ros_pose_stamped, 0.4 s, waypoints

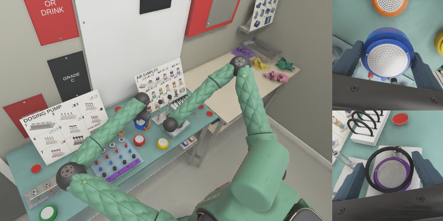R 649 -253 113, 34 -74 -57, -91 -42 0, 75. L 747 -15 128, 0 0 -100, -93 -37 0, 75. Base. Camera 130 460 1152, 44 -49 -75, -64 -76 12
right_pose: {position: {x: 0.6494, y: -0.2527, z: 0.1131}, orientation: {x: 0.748, y: -0.477, z: 0.388, w: 0.249}}
right_gripper: {position: 0.0747}
left_pose: {position: {x: 0.7471, y: -0.0154, z: 0.1283}, orientation: {x: -0.827, y: 0.562, z: -0.001, w: 0.001}}
left_gripper: {position: 0.0752}
base: {forward: 0.0000, left: 0.0000, turn_left: 0.000}

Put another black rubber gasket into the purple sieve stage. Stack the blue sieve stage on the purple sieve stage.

right_pose: {position: {x: 0.6503, y: -0.2546, z: 0.0903}, orientation: {x: 0.749, y: -0.477, z: 0.388, w: 0.247}}
right_gripper: {position: 0.0720}
left_pose: {position: {x: 0.7471, y: -0.0152, z: 0.1288}, orientation: {x: -0.827, y: 0.562, z: -0.001, w: 0.001}}
left_gripper: {position: 0.0682}
base: {forward: -0.0001, left: -0.0001, turn_left: -0.001}
